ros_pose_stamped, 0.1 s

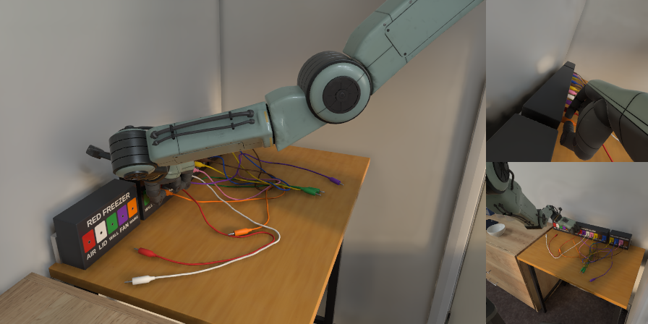R 679 170 44, 28 -22 -93, 2 -97 24, 0, tips 19 44 128, 25 66 132, 8 54 76, -13 51 67. Camera 131 798 494, 44 -80 -41, -88 -48 0
pose: {position: {x: 0.6788, y: 0.1699, z: 0.0436}, orientation: {x: 0.983, y: 0.029, z: 0.140, w: 0.116}}
gripper: {position: 0.0000}
thumb: {thumb_x: 0.0192, thumb_y: 0.0441, thumb_z: 0.1283}
index: {index_x: 0.0245, index_y: 0.0663, index_z: 0.1317}
middle: {middle_x: 0.0081, middle_y: 0.0538, middle_z: 0.0757}
ring: {ring_x: -0.0135, ring_y: 0.0514, ring_z: 0.0673}

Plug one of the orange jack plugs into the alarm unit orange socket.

pose: {position: {x: 0.6922, y: 0.1724, z: 0.0444}, orientation: {x: 0.983, y: 0.030, z: 0.142, w: 0.114}}
gripper: {position: 0.0003}
thumb: {thumb_x: 0.0258, thumb_y: 0.0682, thumb_z: 0.1135}
index: {index_x: 0.0301, index_y: 0.0417, index_z: 0.1135}
middle: {middle_x: 0.0081, middle_y: 0.0534, middle_z: 0.0764}
ring: {ring_x: -0.0135, ring_y: 0.0514, ring_z: 0.0672}
